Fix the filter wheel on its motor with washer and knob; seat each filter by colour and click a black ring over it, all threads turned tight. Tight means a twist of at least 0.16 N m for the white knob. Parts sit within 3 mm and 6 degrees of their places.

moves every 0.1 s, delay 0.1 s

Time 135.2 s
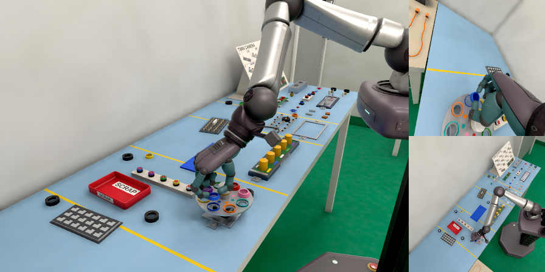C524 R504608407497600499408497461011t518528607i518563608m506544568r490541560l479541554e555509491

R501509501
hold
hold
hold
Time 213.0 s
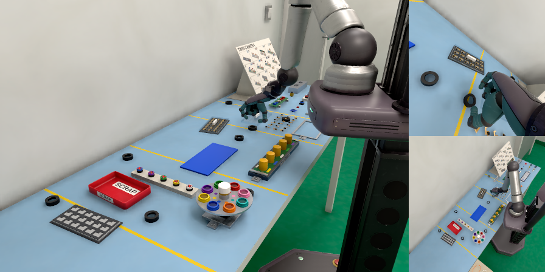C524 R549621557497600502420496559028t515516607i516577608m506543574r490540566l478539559e582483539

hold
hold
hold
R500499498
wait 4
R501509500
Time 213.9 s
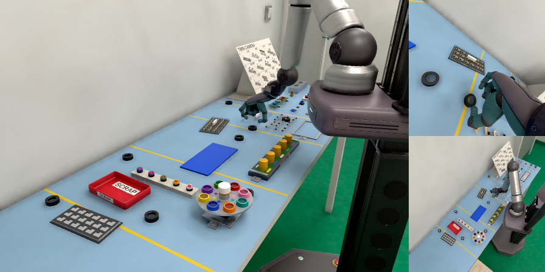C524 R549621557497600502420497559028t515516607i516577608m506543574r490540566l478539559e582483539

R501518500
R501522500
R500519499
R500512499
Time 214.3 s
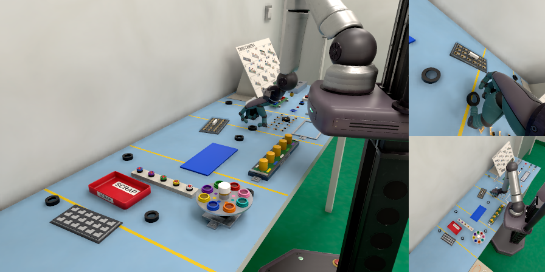C524 R549626557497600502420497559028t515516607i516577608m506543574r490540566l478539559e580487542

hold
hold
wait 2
Rt501506499i500495500
hold
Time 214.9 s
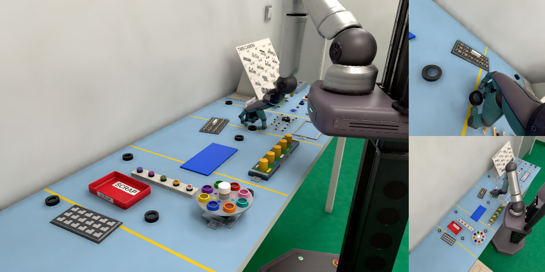C524 R549629557497600502420496559028t515516607i516577608m506543574r490540566l478539559e579491543

Ri501495500
Ri501495500
Ri501495500
Ri500495500
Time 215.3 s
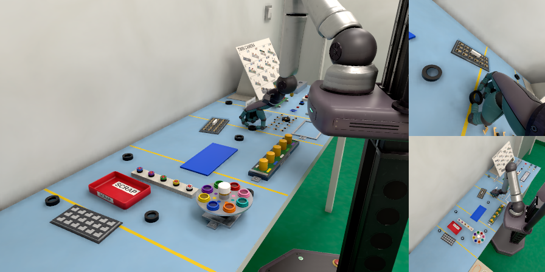C524 R549629557497600502420496559020t516522606i517570608m506543574r490540566l478539559e579490543

Rt500499500i500499500
Rt500503499i500497498m500500499r500500499
R501496499m500500497r500500497l501501498
R501491499t501505499i501496499
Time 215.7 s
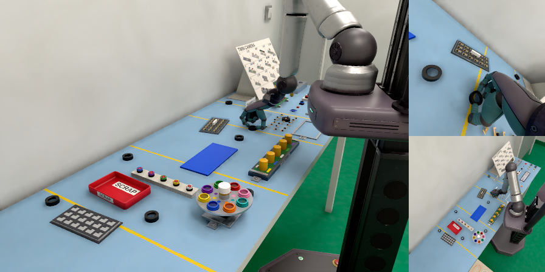C524 R549629557497600502420496559018t516522606i517568608m506543574r490540566l478539559e579490543

R501483500m500500497r500500497l501500498
R500475500t500505499i501494498m500500497r500500497l500500498
R499465499t500506498i501492497m500500497l500500498
R496455497
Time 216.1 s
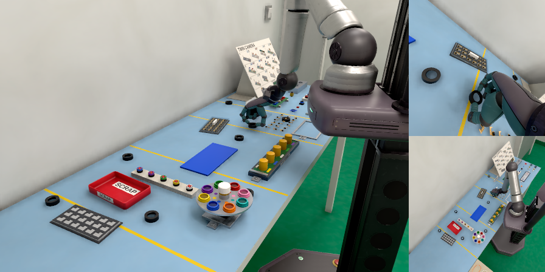C524 R549624557497600502420496559017t517524607i517569608m506543570r490540562l479539556e580486541

R486446490500502500500t500507498i502491497m500500497r500501498l500501498
R472442482500505500500
R457448472500507500500t500509497i502490496m500500497r500501498l500501498
R447461463500509500500
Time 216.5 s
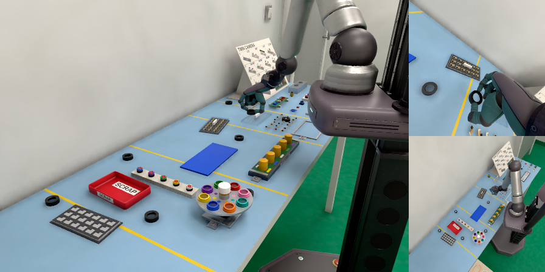C524 R545608555497600502421496561017t517523607i518568608m506543567r490541560l478540554e582471528

R443476457500511500500t500510496i501489495m500501498r500501498l500501498e454481442
R442487453500512500500e453490449
R445494451500512500500e454497451
R448498448499512500500m500501499r499501498l500500499
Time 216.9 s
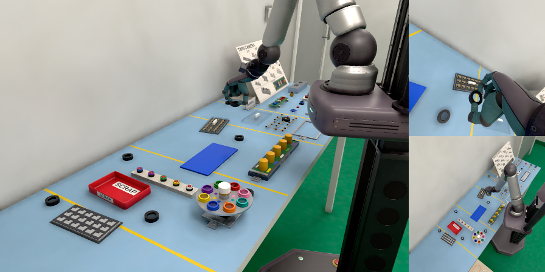C524 R526598542497600503428496570018t517523607i518568608m506544564r490542558l478541552e569463508

R452500445500513500500
R455500441500514500500
R459499438500514500500e468507424
R464498434500515501500e479507430
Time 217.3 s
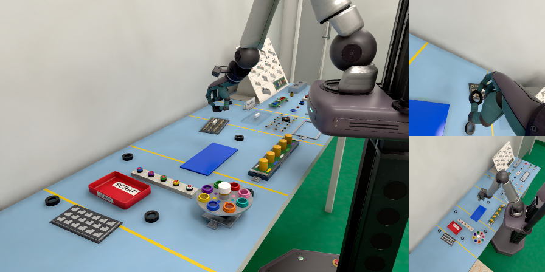C524 R510598525498600503439497579018t517523607i517568608m506545563r490542556l478541551e554464489

R470499429500516501500e488507443
R478500423500517500500e492507456
R486501418499517500500e494507465
R496500416499517499500
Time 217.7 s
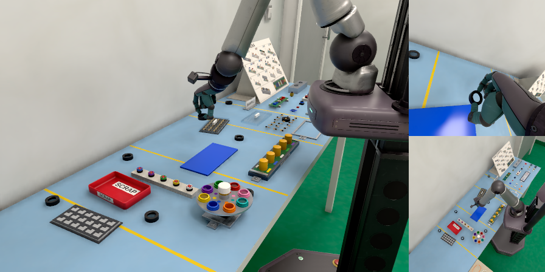C524 R498597503498600504453495588018t517523607i517568608m506545563r490542556l478541551e548466469

R505500416499517499500
R513500416499517499500
R520500418499516500500
R527500420499515500500
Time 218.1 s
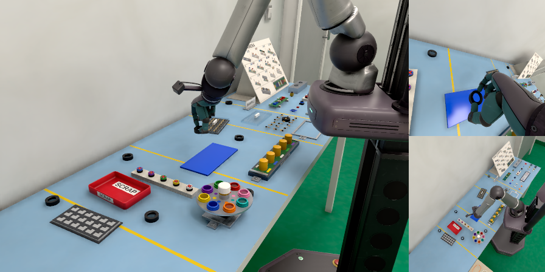C524 R497597475499600504471496596018t517523607i517568608m506545563r490542556l478541551e546468459

R532500422500515500500e501509466
R537502425500514500500e502511465
R541505427500513499500e502513464
R541510435499512499500
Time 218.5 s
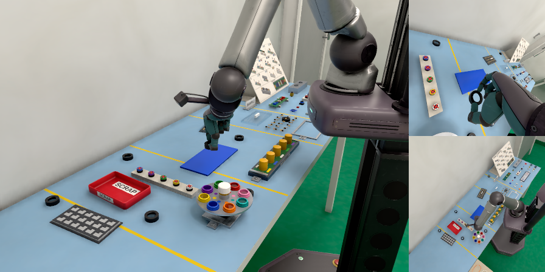C524 R506597449499600504488496599018t517523607i517568608m506545563r490542556l478541551e546471448

R535518447499509500500
R526524463499507500500
R516527480
R508525492
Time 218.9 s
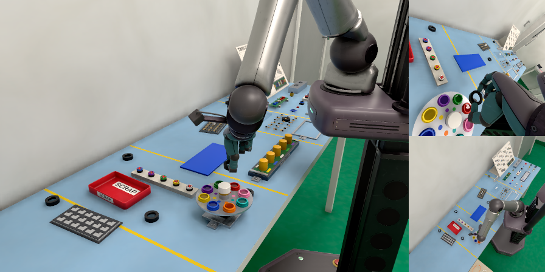C524 R517603429499600504500496600018t517523607i517568608m506545563r490542556l478541551e546477437

R503521498
R501515500500500500500
hold
R501504501
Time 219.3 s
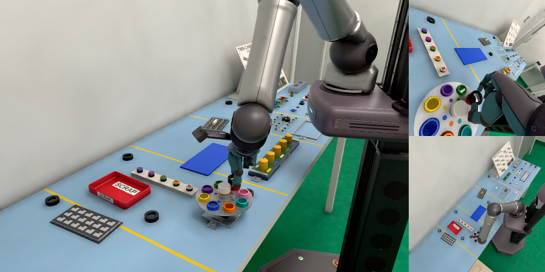C524 R519610427500600503501497600018t517523607i517568608m506545563r490542556l478541551e542482434

hold
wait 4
R501499501
R501499502
hold
